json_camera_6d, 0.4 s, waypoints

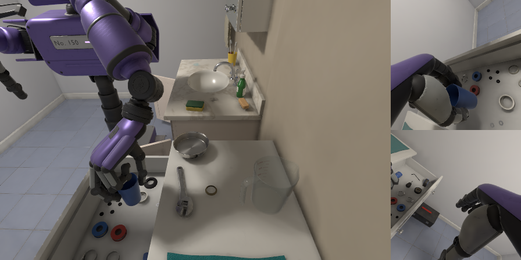R -620 -67 615, 4 80 61, -5 61 -79, 168, tips 26 -19 216, 37 182 218, 7 183 219, -22 184 213, -49 181 180. L -227 188 662, 18 89 42, 83 -37 41, 62, tips 26 -36 218, 42 -124 220, 11 -125 220, -17 -71 114, -37 -69 103. Camera 1428, -4 -80 -60
{"right": {"position": [-0.620, -0.067, 0.615], "rotation": [0.998, -0.001, -0.059, -0.046, 0.606, -0.794], "gripper": 0.168, "thumb": [0.026, -0.019, 0.216], "index": [0.037, 0.182, 0.218], "middle": [0.007, 0.183, 0.219], "ring": [-0.022, 0.184, 0.213], "little": [-0.049, 0.181, 0.180]}, "left": {"position": [-0.227, 0.188, 0.662], "rotation": [-0.525, -0.277, 0.805, 0.831, -0.370, 0.415], "gripper": 0.062, "thumb": [0.026, -0.036, 0.218], "index": [0.042, -0.124, 0.220], "middle": [0.011, -0.125, 0.220], "ring": [-0.017, -0.071, 0.114], "little": [-0.037, -0.069, 0.103]}}

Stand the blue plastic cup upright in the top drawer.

{"right": {"position": [-0.619, -0.067, 0.615], "rotation": [0.998, 0.000, -0.058, -0.046, 0.605, -0.795], "gripper": 0.168, "thumb": [0.026, -0.018, 0.216], "index": [0.037, 0.182, 0.218], "middle": [0.007, 0.183, 0.219], "ring": [-0.022, 0.184, 0.213], "little": [-0.049, 0.181, 0.180]}, "left": {"position": [-0.223, 0.258, 0.715], "rotation": [-0.526, -0.270, 0.806, 0.832, -0.359, 0.423], "gripper": 0.059, "thumb": [0.027, -0.038, 0.218], "index": [0.041, -0.123, 0.220], "middle": [0.011, -0.124, 0.219], "ring": [-0.017, -0.071, 0.114], "little": [-0.037, -0.069, 0.103]}}
